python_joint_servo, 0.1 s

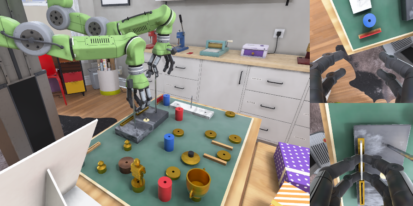R joints -36 -2 64 28 30 -105 85, 474 68 65, 6 -1 -100, 96 -28 7, 0, tips 18 -6 146, 18 7 146, -18 7 146, -18 -7 146. L joints 10 -7 70 42 49 -140 96, 504 288 157, -8 6 -99, -60 -80 0, 59, tips 18 38 146, 18 -38 146, -18 -38 146, -18 38 146. Torso joints 826. Base. Camera 738 -568 424, -27 85 -45, 96 29 -1
right.servo_j([-0.620, -0.041, 1.109, 0.487, 0.524, -1.824, 1.478])
right.gripper.move(0.000)
right.move_thumb(0.018, -0.006, 0.146)
right.move_index(0.018, 0.007, 0.146)
right.move_middle(-0.018, 0.007, 0.146)
right.move_ring(-0.018, -0.007, 0.146)
left.servo_j([0.168, -0.121, 1.218, 0.737, 0.864, -2.446, 1.681])
left.gripper.move(0.059)
left.move_thumb(0.018, 0.038, 0.146)
left.move_index(0.018, -0.038, 0.146)
left.move_middle(-0.018, -0.038, 0.146)
left.move_ring(-0.018, 0.038, 0.146)
torso.move(0.826)
base.move(0.000, 0.000, 0.000)

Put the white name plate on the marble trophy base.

right.servo_j([-0.620, -0.037, 1.107, 0.484, 0.523, -1.824, 1.478])
right.move_thumb(0.018, 0.005, 0.140)
right.move_index(0.018, -0.010, 0.137)
right.move_middle(-0.018, -0.012, 0.136)
right.move_ring(-0.018, 0.012, 0.136)
left.servo_j([0.168, -0.122, 1.220, 0.737, 0.865, -2.447, 1.682])
left.gripper.move(0.060)
